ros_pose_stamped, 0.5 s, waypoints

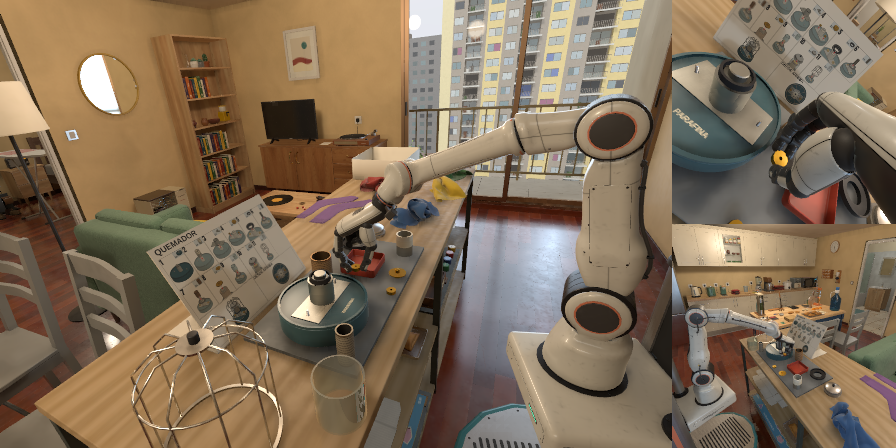R 591 -181 920, 0 0 -100, 99 -12 0, 18, tips 21 46 176, 34 86 178, 9 85 177, -15 61 80, -31 59 73. Camera 455 656 1426, 20 -89 -40, -98 -18 -8
pose: {position: {x: 0.5912, y: -0.1813, z: 0.9195}, orientation: {x: 0.747, y: 0.665, z: -0.001, w: 0.001}}
gripper: {position: 0.0185}
thumb: {thumb_x: 0.0213, thumb_y: 0.0456, thumb_z: 0.1762}
index: {index_x: 0.0337, index_y: 0.0860, index_z: 0.1778}
middle: {middle_x: 0.0087, middle_y: 0.0847, middle_z: 0.1772}
ring: {ring_x: -0.0147, ring_y: 0.0613, ring_z: 0.0796}
little: {little_x: -0.0312, little_y: 0.0589, little_z: 0.0726}

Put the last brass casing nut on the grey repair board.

pose: {position: {x: 0.5702, y: -0.2021, z: 0.8510}, orientation: {x: 0.747, y: 0.665, z: -0.003, w: 0.002}}
gripper: {position: 0.0041}
thumb: {thumb_x: 0.0223, thumb_y: 0.0571, thumb_z: 0.1733}
index: {index_x: 0.0325, index_y: 0.0796, index_z: 0.1759}
middle: {middle_x: 0.0085, middle_y: 0.0804, middle_z: 0.1754}
ring: {ring_x: -0.0146, ring_y: 0.0611, ring_z: 0.0795}
little: {little_x: -0.0305, little_y: 0.0589, little_z: 0.0727}
